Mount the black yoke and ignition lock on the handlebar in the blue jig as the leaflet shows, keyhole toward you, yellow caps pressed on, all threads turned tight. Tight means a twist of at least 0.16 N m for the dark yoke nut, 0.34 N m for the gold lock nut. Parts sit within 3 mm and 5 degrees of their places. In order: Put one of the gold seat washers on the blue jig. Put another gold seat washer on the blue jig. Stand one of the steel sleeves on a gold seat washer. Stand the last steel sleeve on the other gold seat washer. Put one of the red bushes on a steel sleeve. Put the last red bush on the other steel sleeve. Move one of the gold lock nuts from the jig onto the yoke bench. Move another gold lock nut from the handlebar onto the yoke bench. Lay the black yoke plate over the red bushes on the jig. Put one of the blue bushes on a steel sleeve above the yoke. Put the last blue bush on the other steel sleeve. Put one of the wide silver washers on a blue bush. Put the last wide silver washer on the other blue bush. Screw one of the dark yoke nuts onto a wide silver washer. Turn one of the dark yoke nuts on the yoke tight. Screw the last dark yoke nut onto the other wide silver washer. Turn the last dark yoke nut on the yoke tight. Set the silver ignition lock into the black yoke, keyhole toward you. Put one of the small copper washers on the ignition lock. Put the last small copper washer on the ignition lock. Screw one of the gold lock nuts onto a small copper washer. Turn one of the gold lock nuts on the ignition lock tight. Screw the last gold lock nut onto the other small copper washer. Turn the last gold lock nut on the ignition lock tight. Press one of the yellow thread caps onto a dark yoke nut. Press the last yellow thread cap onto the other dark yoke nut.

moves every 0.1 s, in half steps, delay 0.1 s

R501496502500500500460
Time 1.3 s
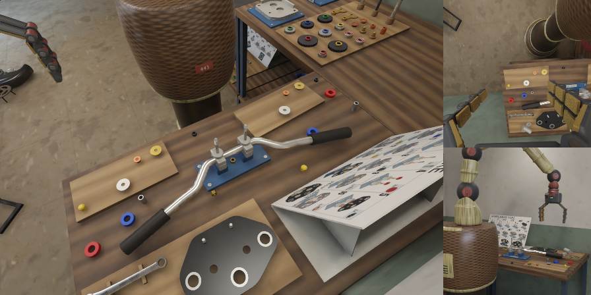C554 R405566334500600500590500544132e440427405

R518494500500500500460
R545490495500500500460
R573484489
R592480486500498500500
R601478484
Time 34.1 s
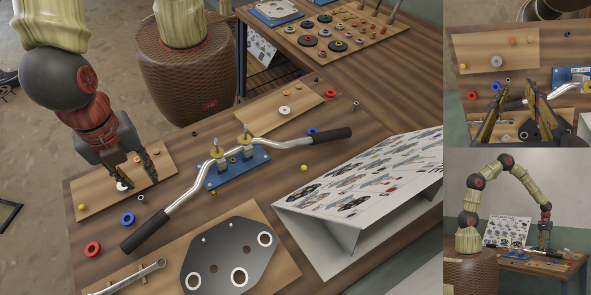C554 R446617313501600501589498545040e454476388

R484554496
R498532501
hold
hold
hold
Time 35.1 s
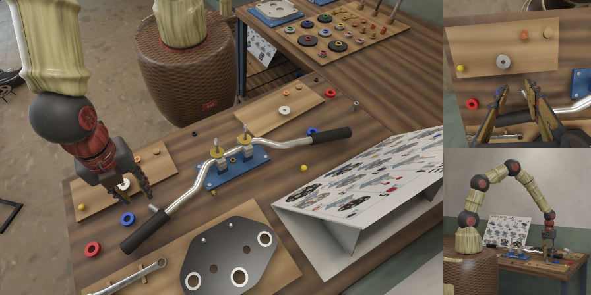C554 R441629310500600500589500545040e451483381

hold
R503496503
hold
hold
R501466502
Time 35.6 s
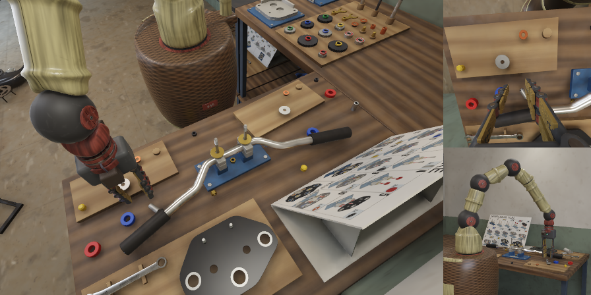C554 R441629311500600500589500545040e451483381

R501432502
R500404502
R501404504
R500422502
R500448500
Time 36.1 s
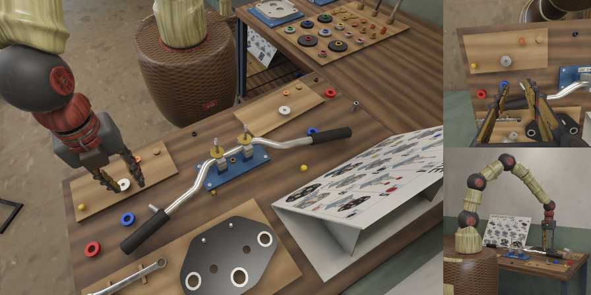C554 R441611311500600500589500545040e453475389

R500476502
hold
R501496502
hold
hold
R501496504
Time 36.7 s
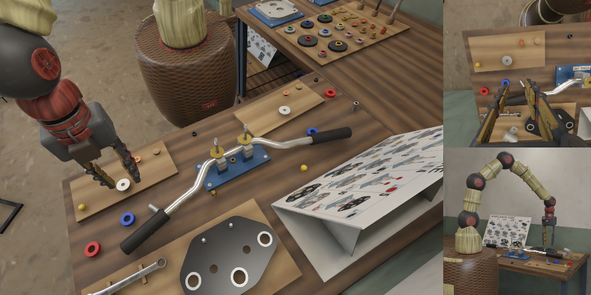C554 R441607311500600500589500545040e453473392

hold
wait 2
R504504499498488500492
R509514496495472497500
R516548494493454494500
R520578495491444494500
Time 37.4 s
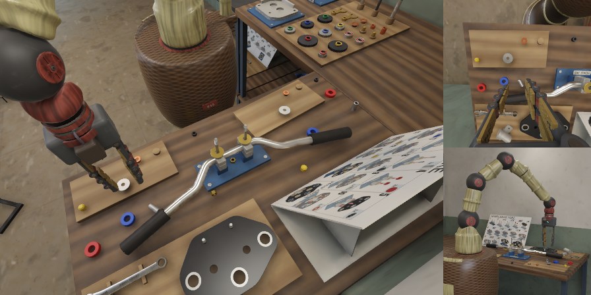C554 R442609310502600498583499557040e453473392

R520594493491442494500
R518586492492450492500
R513564497495468495500
R506540501497486497500
R503516503
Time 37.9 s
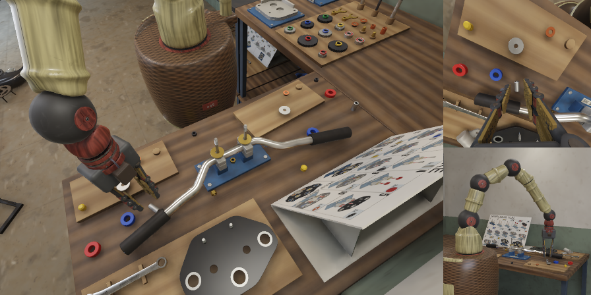C554 R447630307508600496554499584032e451483381

hold
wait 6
R500496502
hold
hold
hold
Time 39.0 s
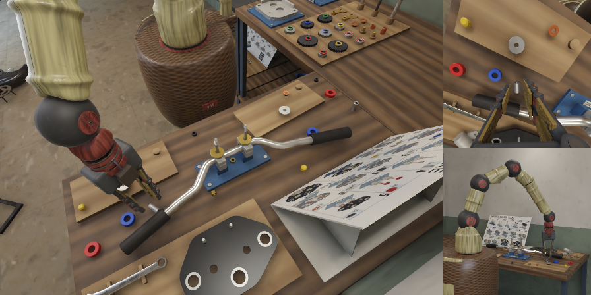C554 R447631307509600495553500585032e451485380

R501498502
R500502502500502500500
R500506502500504500500
R500508500
R502508500
R501508502
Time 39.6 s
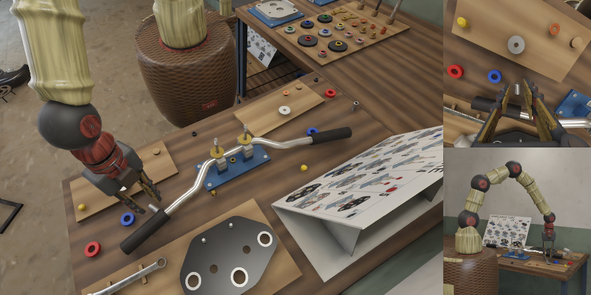C554 R446633307509600495555499584032e451486379

R501506502
R501506502
R502506500
R501508502
R501508502
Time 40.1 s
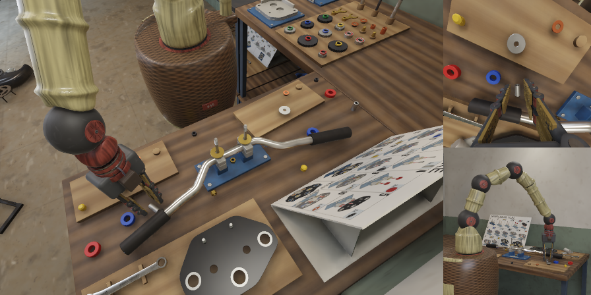C554 R447636307509600495555500584032e451487378

R501508502
R501508502
R501508502
R501504502
R501496502
